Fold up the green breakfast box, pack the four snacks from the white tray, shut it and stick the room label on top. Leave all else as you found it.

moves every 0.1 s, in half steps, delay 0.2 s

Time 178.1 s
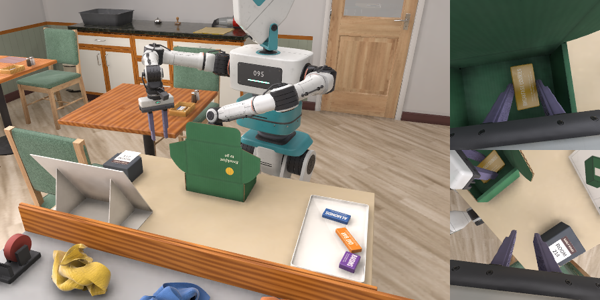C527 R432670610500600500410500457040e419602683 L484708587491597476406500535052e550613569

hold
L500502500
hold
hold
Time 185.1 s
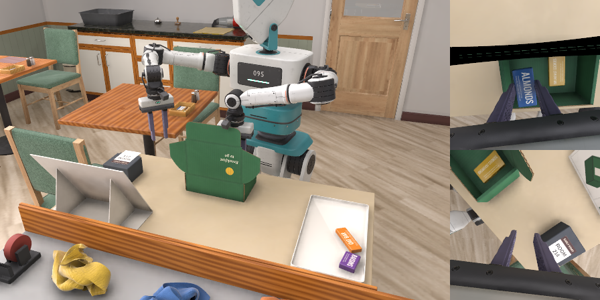C527 R432670610500600501410500457040e419602683 L507685580501600500405501530044e578602556

hold
L502500498500500500500
hold
L500504500
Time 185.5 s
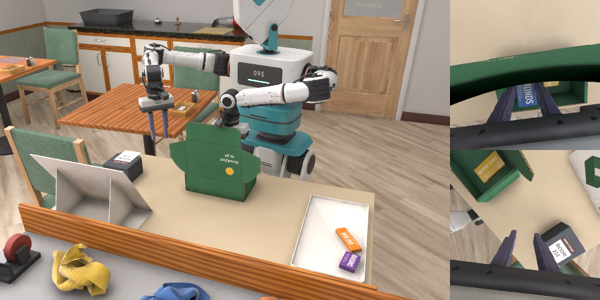C527 R432670610500600501410500457040e419602683 L504685580500600500406500534044e574602558

L500524500
L500550498
L500576498
L500590500
L500582500
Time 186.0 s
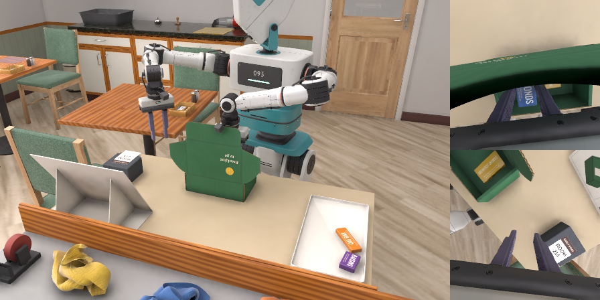C527 R432670610500600500410500457040e419602683 L504691580500600500406500534044e573605557

L500562500
L500534500
L500512500500500500513
L500504500
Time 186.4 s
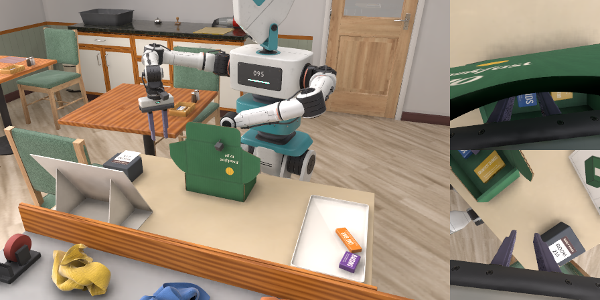C527 R432670610500600501410500457040e419602683 L504708580500600500406500534044e570615557

L500504500
hold
hold
hold
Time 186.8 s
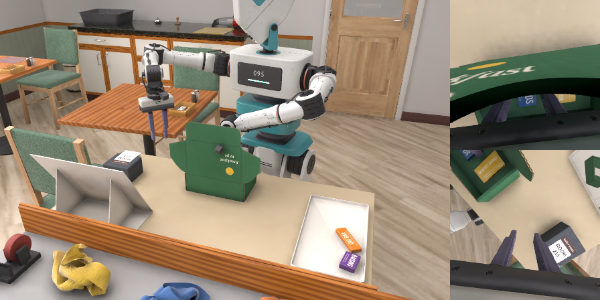C527 R432670610500600500410500457040e419602683 L504710580500600500406500534057e570616558

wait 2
L500470500
L500438500
L504408498e514446499
L512396495500498500500e528434498
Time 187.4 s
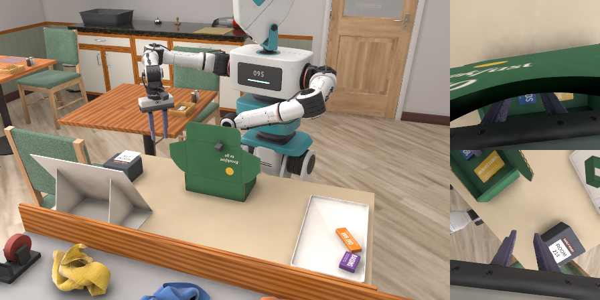C527 R432670610500600501410500457040e419602683 L504706580500600500406500534057e570614557

L545412483500496500500e555448492
L582444470500492498500
L603476459500490498500
L609496456500488500500
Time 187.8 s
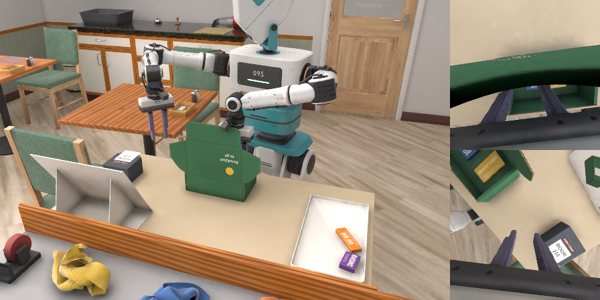C527 R432670610500600500410500457040e419602683 L511686577500600500405500532057e578602556

L612504450502488500500
L610506446502488498500
L607508437500486496500e609508520
L601508431500484498500e600510527
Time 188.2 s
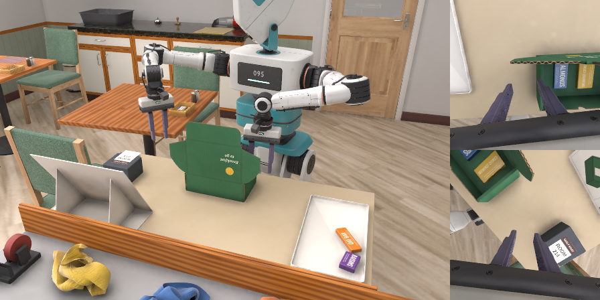C527 R432670610500600500410500457040e419602683 L535685567499600500403499524057e605602554

L594510424500484498500e592514531
L590512418500484498497
L582512414498484498500
L579514409498482498500
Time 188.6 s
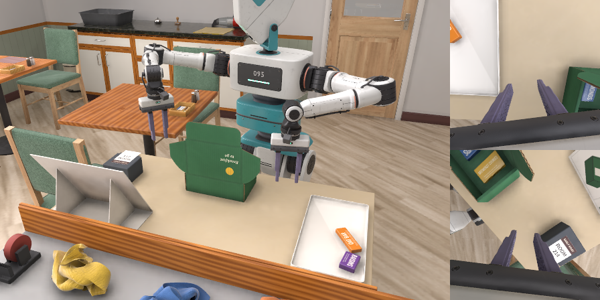C527 R432670610500600500410500457040e419603683 L557687551499600501401499512057e628605560

L575516405498482498500
L573516403498484498500
L571514403498484500500e508502505
L571512403498484500500
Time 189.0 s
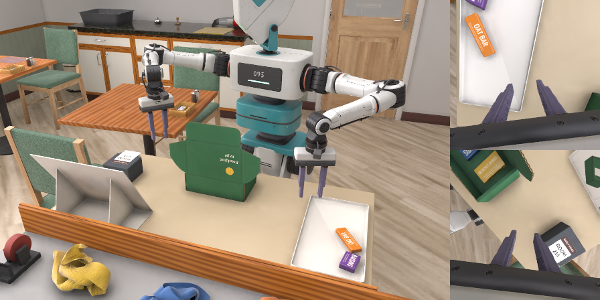C527 R432670610500600500410500457040e419603684 L574690531500600501400500499054e639609565

L573512403498484498500
L573512407500484498500
L562510422498486500500
L544506445496490500500
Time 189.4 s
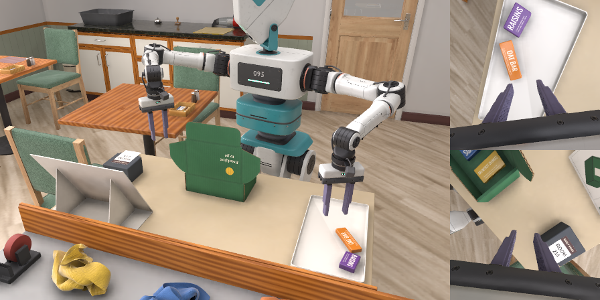C527 R432670610500600500410500457040e419603683 L591693510500600501401500487054e639610565

L522502469
hold
hold
hold
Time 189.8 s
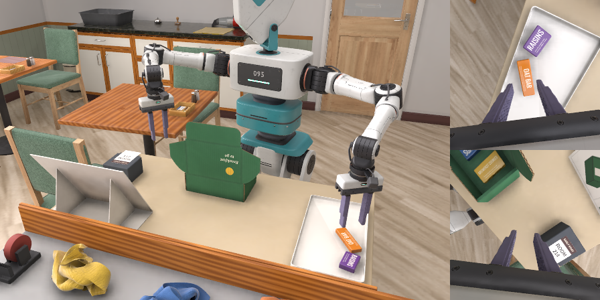C527 R432670610500600500410500457040e419603683 L599694499500600500402500481054e636612563

hold
hold
L498516500
L498534500500498500500
L498552500502496500500
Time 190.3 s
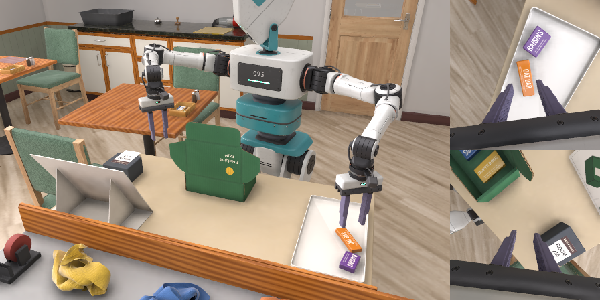C527 R432670610500600501410500457040e419603683 L599694499500600500402500481054e636612563

L496560498
L496554498500498500500
L498540500498498500478
L500522500498498500500e496500496
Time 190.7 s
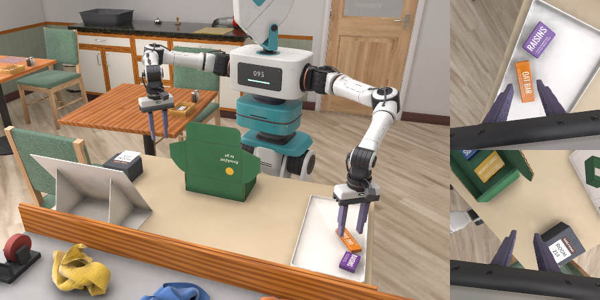C527 R432670610500600500410500457040e419603683 L598704499500600501402500479054e633615562

L500510500
hold
hold
L500500500
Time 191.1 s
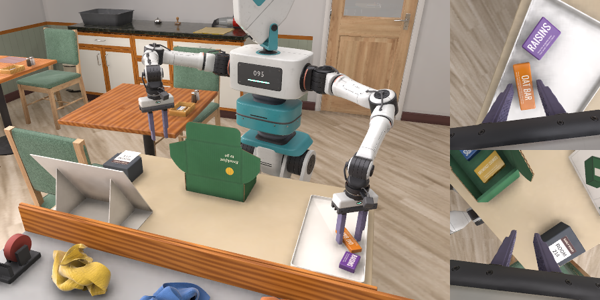C527 R432670610500600500410500457040e419602683 L598710499500600500403500478045e632617561

hold
L500500500500500500496
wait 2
L500470500
L500436502
L493408516500502500500
L484400535502504500500
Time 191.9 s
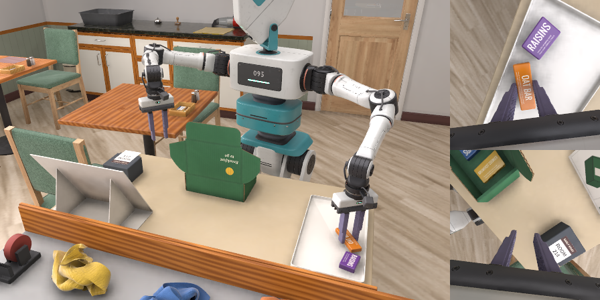C527 R432670610500600501410500457040e419603683 L598708499500600500402500478035e633616561

L467426566502508500500
L451464595502512498500
L442488610502514498500
L438496612502514500500e517496513
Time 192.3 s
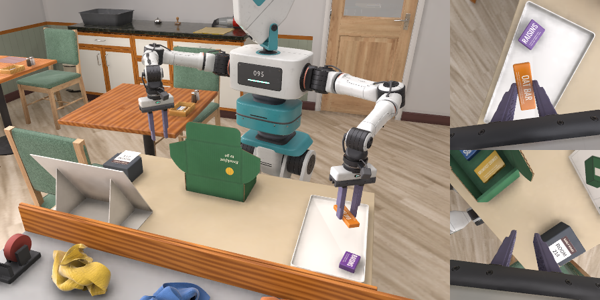C527 R432670610500600501410500457040e419602683 L594689507500600499402499481035e640610566

L432498610502514502500e504490504
L426500607504514502500
L420500605504514500500
L417500600502514500500
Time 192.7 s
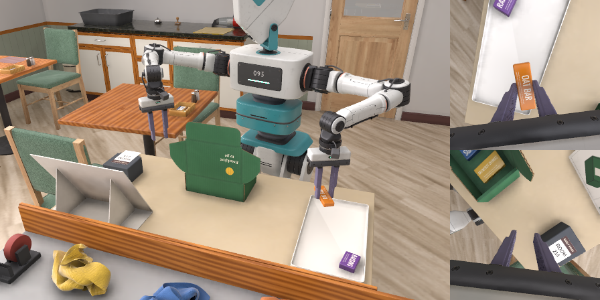C527 R432670610500600501410500457040e419602683 L580687531500600499400500492035e644609569

L413500596502514500500
L409500592502514500500e425478461
L402498585502514502500e406474461
L398498581502514502500
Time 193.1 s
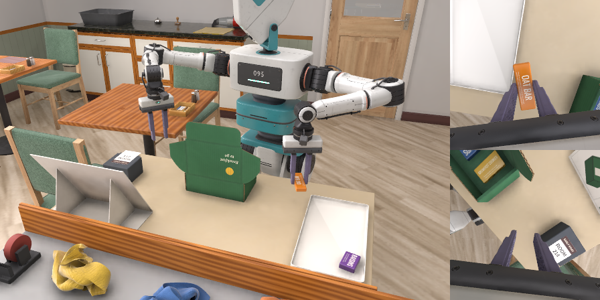C527 R432670610500600501410500457040e419602683 L562686553501600499400501502035e635607563

L394498575502514500500
L391500569502514502500
L387500560502514502500e372490491
L384498554502514502500e369492503
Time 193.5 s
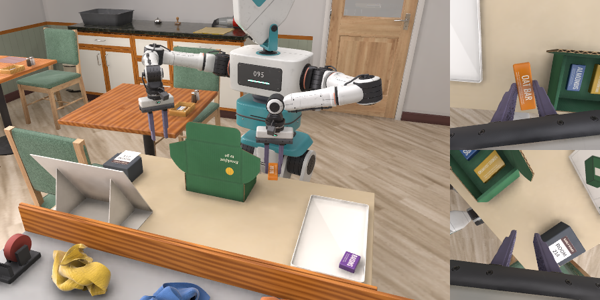C527 R432670610500600501410500457040e419603683 L540686570501600499401501513035e611602555

L379498544502514502500e373502513
L375498533500514502500e378508523
L374498525500514502500e385512532
L378498520500512502500e395516539
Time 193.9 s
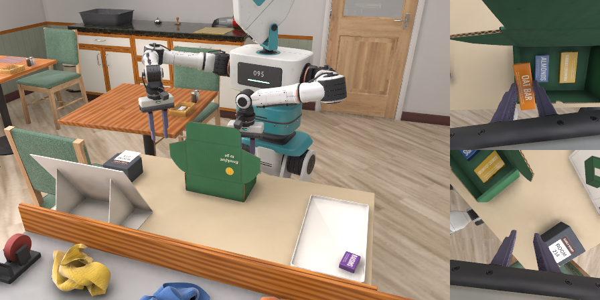C527 R432670610500600501410500457040e419602683 L515686582501600500403501523035e582601556

L397500513500510504500e415514538
L423500509500508504500
L460498503500506502500
L488500499
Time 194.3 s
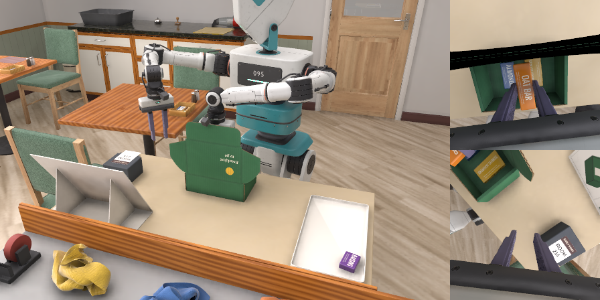C527 R432670610500600501410500457040e419602683 L489685587501600500405501532035e559604564

L498500498500500502500
hold
L500504500
L500520500
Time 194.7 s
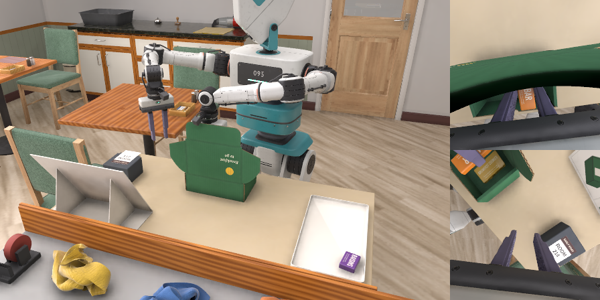C527 R432670610500600501410500457040e419602683 L484685587500600500406500535035e555605566

L500542500
L500564500
L498576500
L500568500
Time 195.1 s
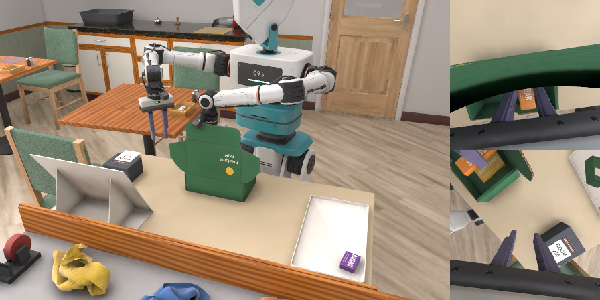C527 R432670610500600500410500457040e419602683 L484690587500600500406500534035e554607566

L500550500
L500528500
L500512500500500500513
L500504500
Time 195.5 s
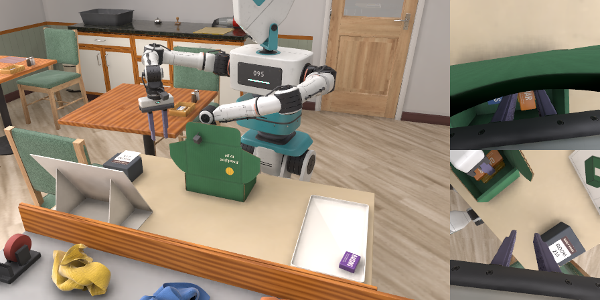C527 R432670610500600501410500457040e419602683 L484704587500600500406500535035e553615567

L500504500
L500502500
hold
hold
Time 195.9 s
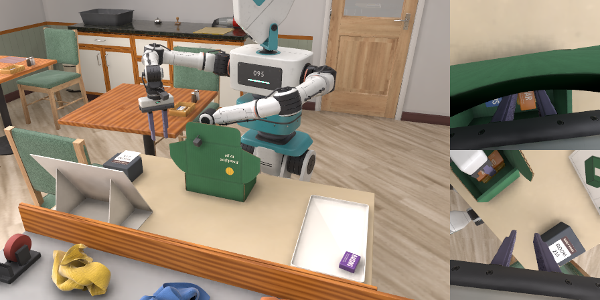C527 R432670610500600500410500457040e419602683 L484706587500600500406500534039e552616567

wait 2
L500470500
L502438498
L512412497500496500500
L528404494500488500500
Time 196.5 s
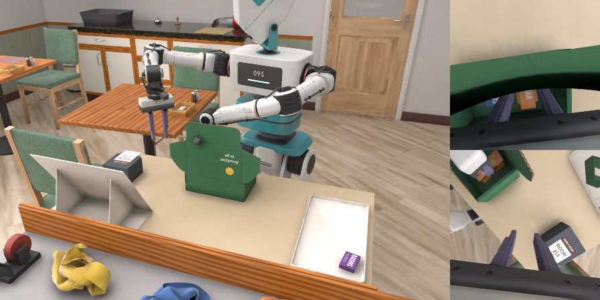C527 R432670610500600501410500457040e419602683 L484704587500600500406500535048e553615567

L563430484500474502500e566446471
L598468475500460504500
L614494470500454504500
L619502468500452504503
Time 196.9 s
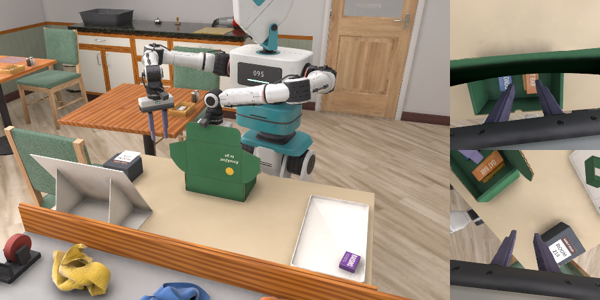C527 R432670610500600500410500457040e419603683 L491686585499600499403499525048e562603562

L617506466500450502500
L615506462500446502500e621492488
L614508452500442502500e626496499
L608506443498440504500
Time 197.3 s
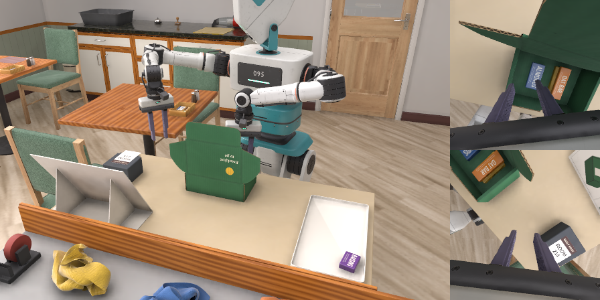C527 R432670610500600500410500457040e419603683 L516685578495600497401495489051e589600555

L603508435498438504500
L595506429500436504500
L586506424500434504503
L578506419498434504500e576518531
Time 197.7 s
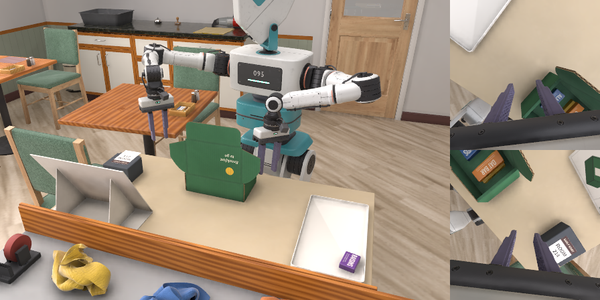C527 R432670610500600500410500457040e419603683 L540686566493600493416490446051e617601557

L570508413498434504500e564510531
L563506408498436504504
L557506404498436504500
L555506400496436506500
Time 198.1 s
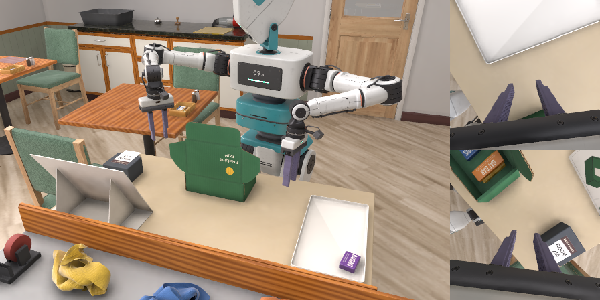C527 R432670610500600500410500457040e419602683 L558687548493599489454487412051e636605564

L552506393496436506500
L548506389498436506500
L544508387498436504500
L542508387496438504503e467496480
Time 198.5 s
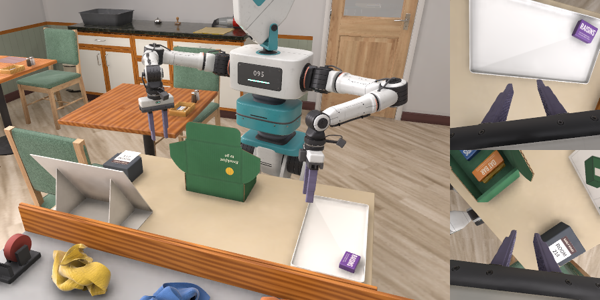C527 R432670610500600500410500457040e419603683 L570689526495599485502485401055e641608567

L542508387496440506500e462496477
L542506385496442506504
L540508387496446504500
L538508390496448504500
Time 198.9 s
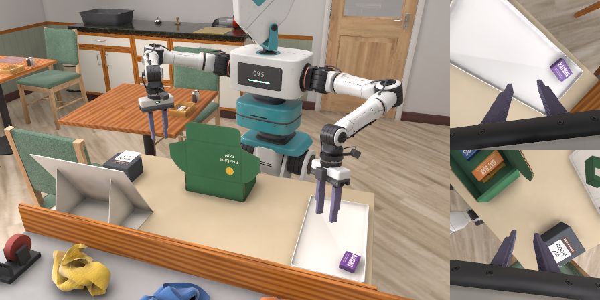C527 R432670610500600500410500457040e419603683 L581690501499598483549485414058e635608563

L531506408496456504500
L523504429496468502500
L511502461496482502500
L501502486
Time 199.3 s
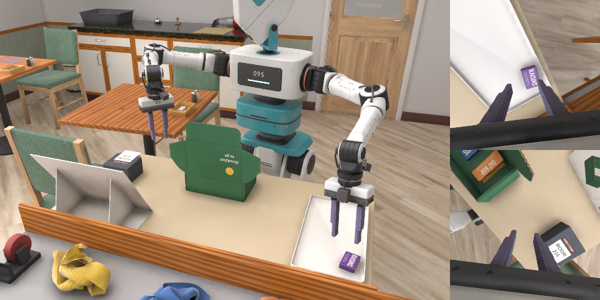C527 R432670610500600500410500457040e419603683 L590692478503598482579487440059e620612556

hold
hold
hold
hold
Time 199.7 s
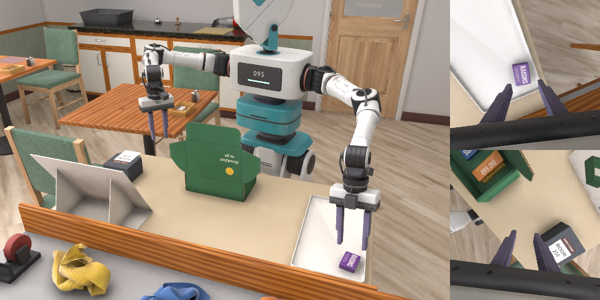C527 R432670610500600500410500457040e419603683 L591693473503598481584487447059e615614555

L498516498500498500500
L498534496
L496552494500496500500
L498560494500494500500
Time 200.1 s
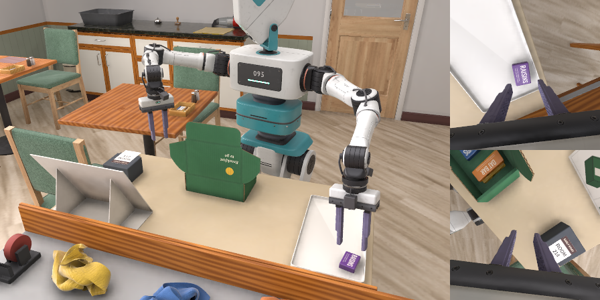C527 R432670610500600500410500457040e419603683 L591694473504598481584486447059e615614555

L498554494
L498540496500498500482
L498522498
L500508498
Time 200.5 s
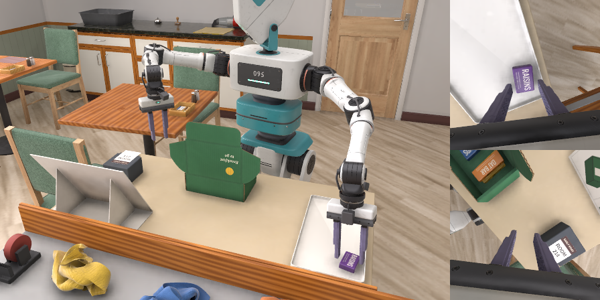C527 R432670610500600501410500457040e419603683 L591706471504598481585487450059e609621554

L500502500
L500502500
hold
L500502500500500500495
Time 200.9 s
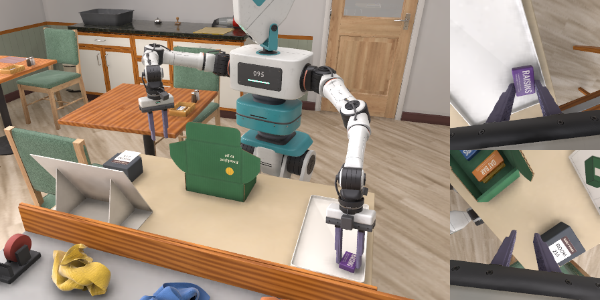C527 R432670610500600500410500457040e419603683 L591709471505598481586486450046e607623554

hold
hold
L500472500
L500440502
L495410512500506500500
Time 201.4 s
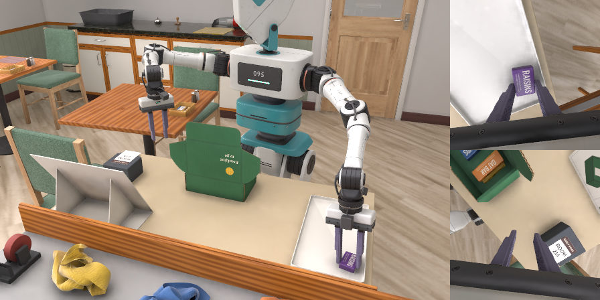C527 R432670610500600501410500457040e419603683 L591708471505598481585486450045e607623554

L486400529502516500500
L472424556502530498500e563444518
L460460579504542498500e566460525
L453482595506550498500
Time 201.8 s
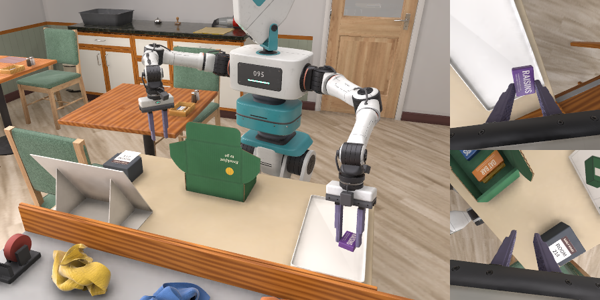C527 R432670610500600501410500457040e419603683 L588689475503598480581486443045e616613555

L448490607506558498500
L446492614506562498500
L448494617506564498500
L448496617506564498500
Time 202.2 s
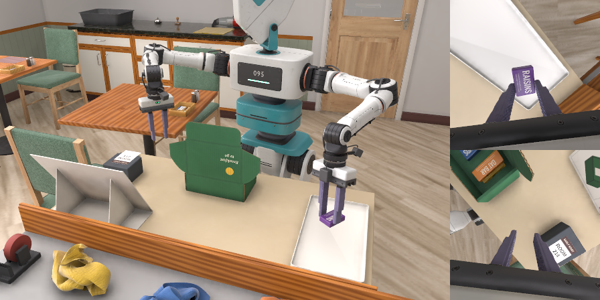C527 R432670610500600501410500457040e419602683 L578685497498598482551486415045e630607561

L448494617508566499500
L448494615508566499500e504490504
L448496613506566496500
L446494610506568498500
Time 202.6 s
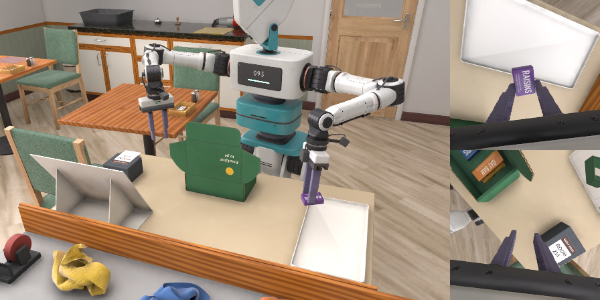C527 R432670610500600501410500457040e419602683 L566683523492599489504489401045e637607565

L446496606506568498500
L447496603506568498500
L443498598506566496500
L440498590506566498500e438480476
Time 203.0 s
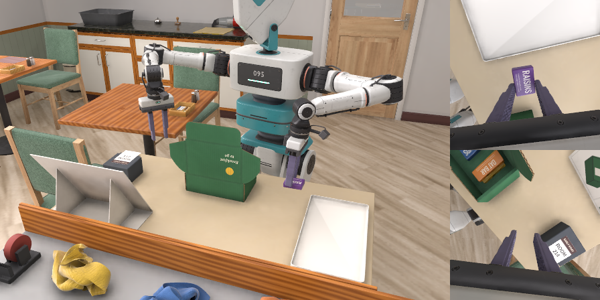C527 R432670610500600501410500457040e419603683 L554682547490599496455492411045e635605564

L438498584506566498500e430482475
L435498576506566498500e417486476
L429502569506566498500
L422502559506566498500
